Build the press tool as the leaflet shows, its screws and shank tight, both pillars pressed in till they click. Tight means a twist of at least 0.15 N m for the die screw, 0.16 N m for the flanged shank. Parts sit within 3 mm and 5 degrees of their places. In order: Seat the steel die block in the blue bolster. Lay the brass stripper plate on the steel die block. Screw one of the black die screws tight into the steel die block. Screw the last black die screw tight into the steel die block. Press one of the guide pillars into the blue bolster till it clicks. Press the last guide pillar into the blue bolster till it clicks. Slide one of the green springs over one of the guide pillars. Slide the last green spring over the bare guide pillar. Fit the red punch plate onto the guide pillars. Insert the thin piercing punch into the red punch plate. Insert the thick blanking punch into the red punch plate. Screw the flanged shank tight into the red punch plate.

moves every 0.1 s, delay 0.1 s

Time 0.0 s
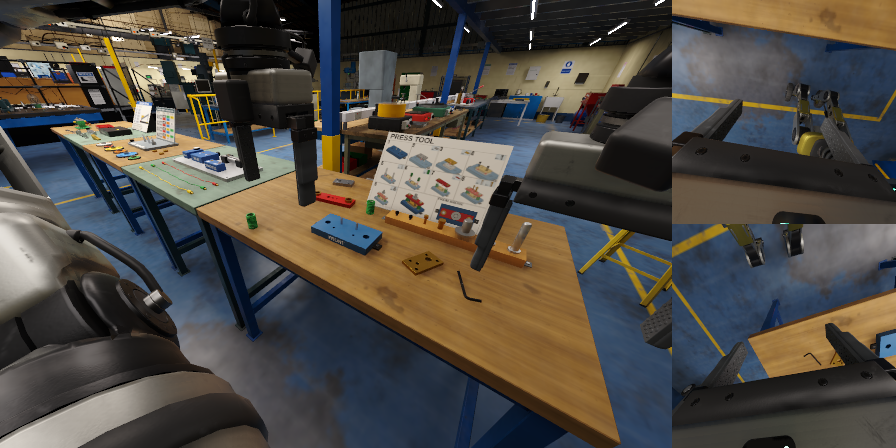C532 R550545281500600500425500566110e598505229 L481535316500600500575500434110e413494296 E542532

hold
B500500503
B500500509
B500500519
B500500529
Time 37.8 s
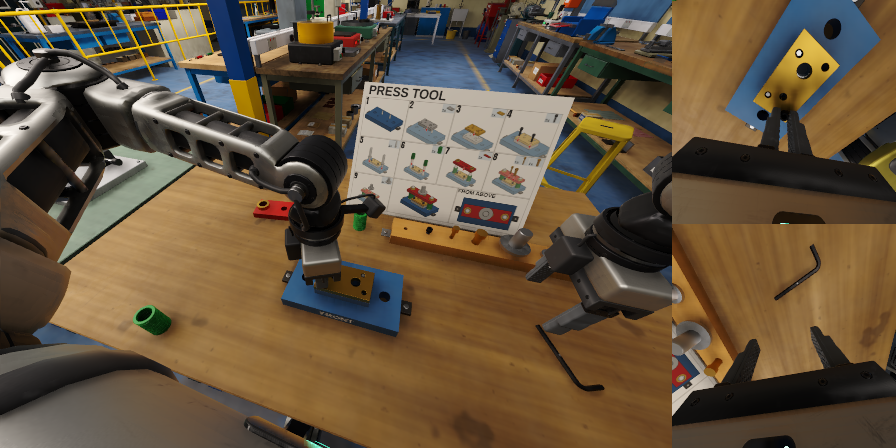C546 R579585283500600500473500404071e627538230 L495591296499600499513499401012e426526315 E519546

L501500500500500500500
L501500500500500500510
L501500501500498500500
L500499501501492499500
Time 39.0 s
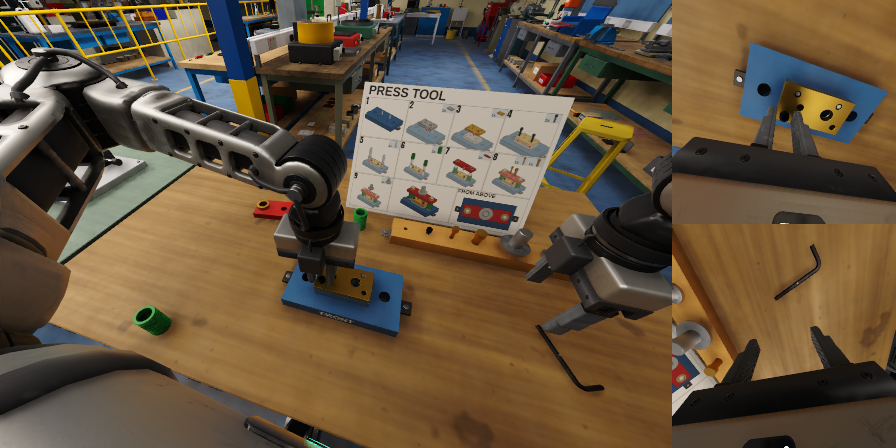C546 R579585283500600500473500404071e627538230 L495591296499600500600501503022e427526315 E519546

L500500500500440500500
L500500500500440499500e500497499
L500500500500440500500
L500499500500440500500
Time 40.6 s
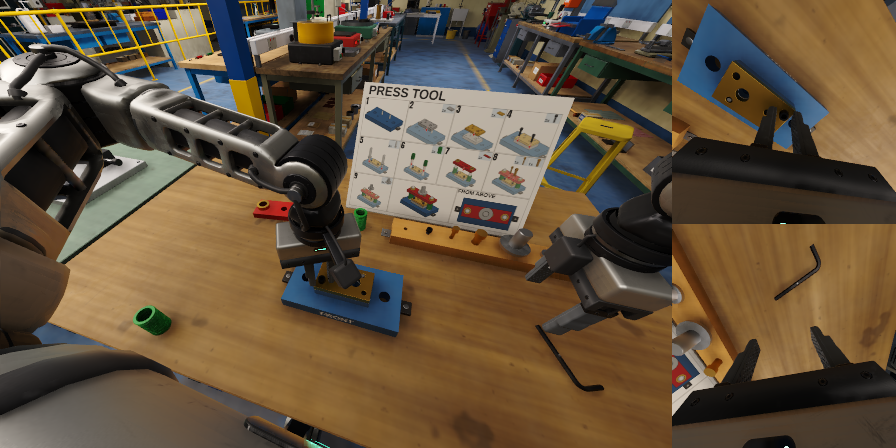C546 R579585283500600500473500404071e627538230 L495591296500600500405500469022e426525315 E519546

L500500500500462500500
L500500500500487500500
L500500500500520500500
L500500500500546500500e500499500
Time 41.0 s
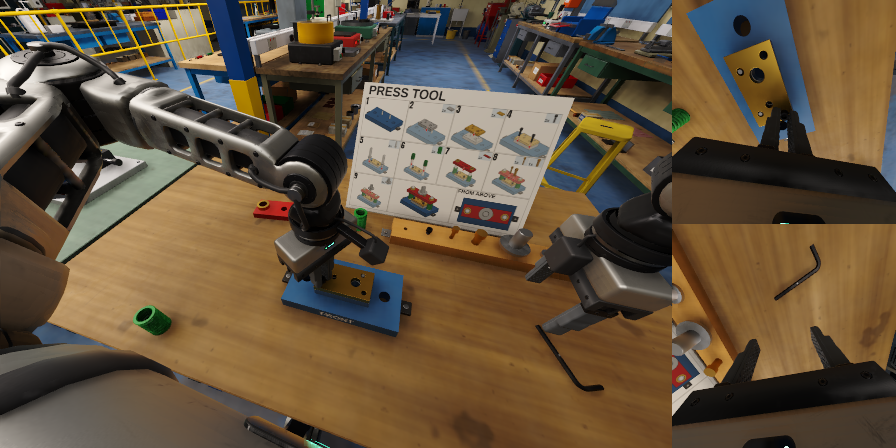C546 R579585283500600500473500404071e627538230 L495591296500600500425499434012e427525315 E519546

L500500500500559500500
L500501500500561500500
L500501500500561500500e499500500
L500501500500561500500
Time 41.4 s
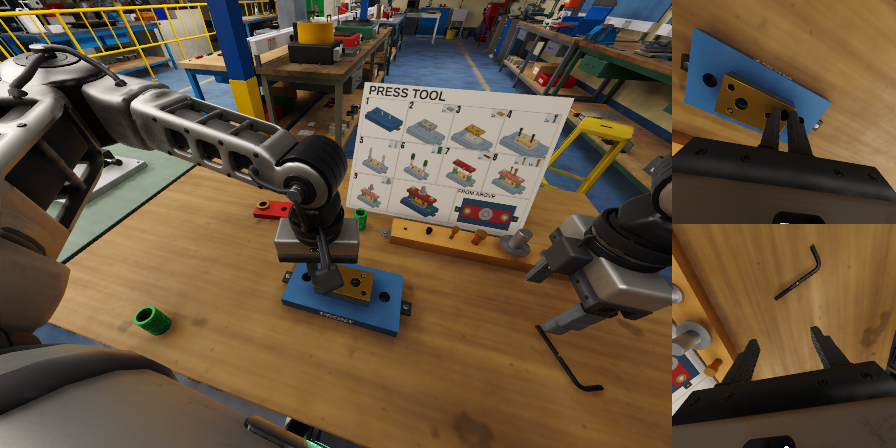C546 R579585283500600500473500404071e627538230 L495591296500600500403500523012e427525315 E519546

L499501500500561500500
L499501500500561500500
L499501500500561501500e501498500
L499501500500561501500
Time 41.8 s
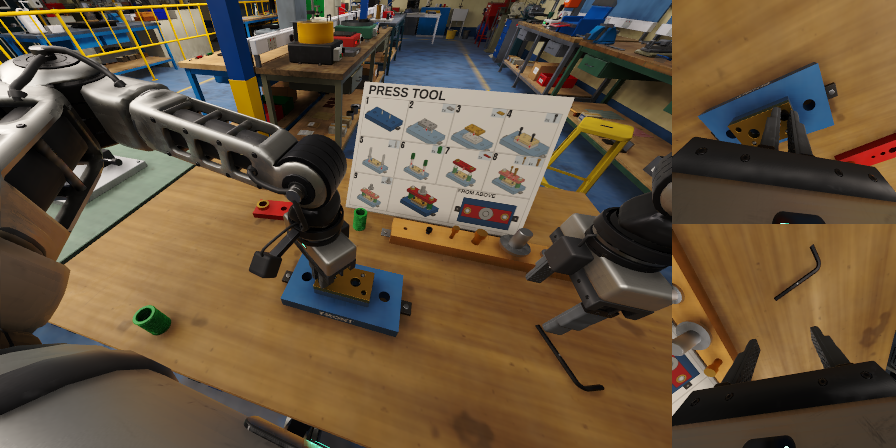C546 R579585283500600500473500404071e627538230 L495591296500600500448500585012e426525315 E519546

L499501500500561501500
L499501500500561500500
L499501500500562500500e499501500
L499501501500562501500
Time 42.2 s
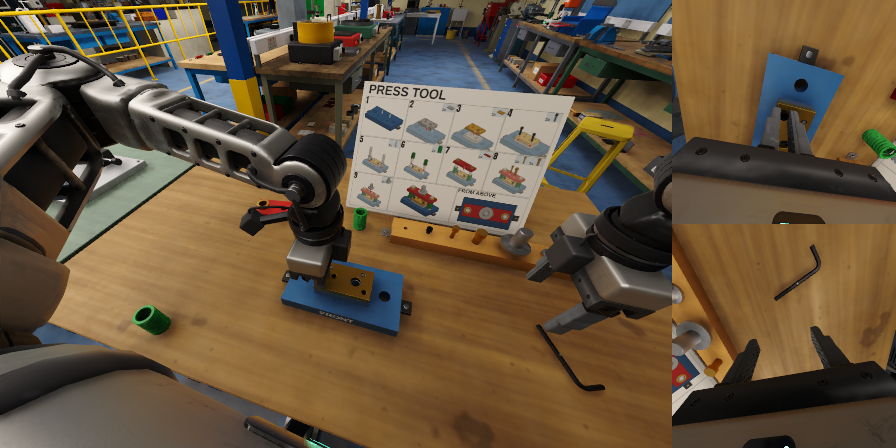C546 R579585283500600500473500404071e627538230 L495591296500600500534500594012e426525315 E519546

L499501501500561501500
L499501501500561501500e500499500
L499501501500561501500
L499501501500561501500
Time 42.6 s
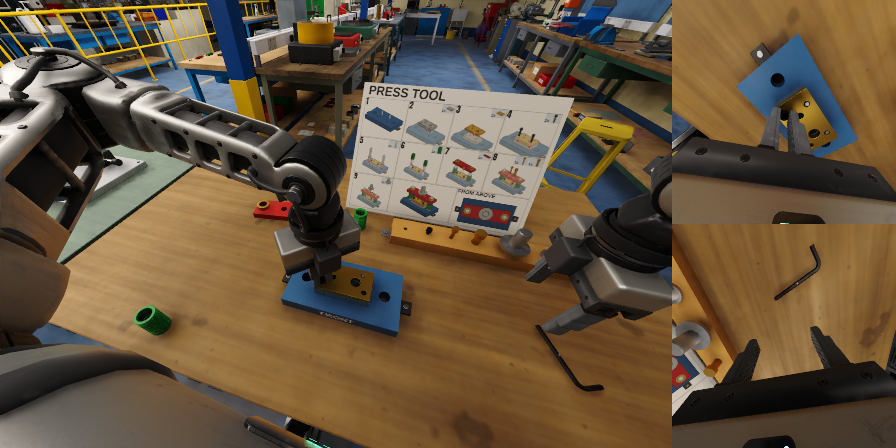C546 R579585283500600500473500404071e627538230 L495591296500600500598500520012e426525315 E519546

L499501501500561501500
L500501501500561500500e500499500
L500501501500561500500
L500501501500561501500
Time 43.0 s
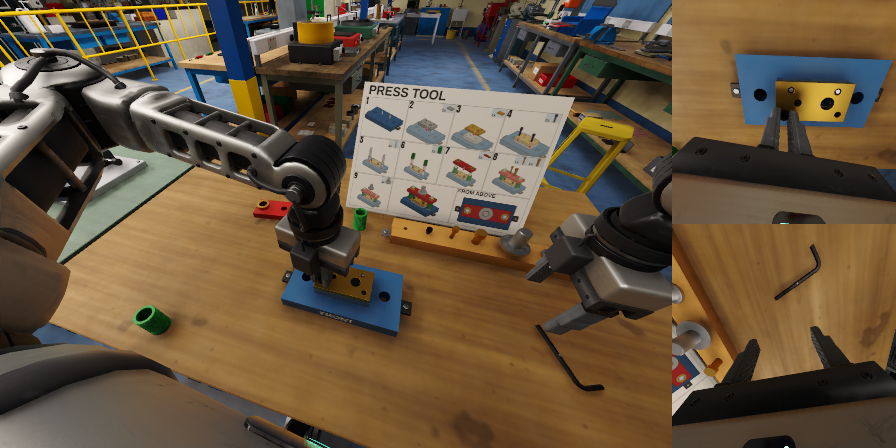C546 R579585283500600500473500404071e627538230 L495591296500600500584500445012e426526315 E519546

L500501501500561500500
L500501501500557500500e499499500
L500501501500536500500
hold
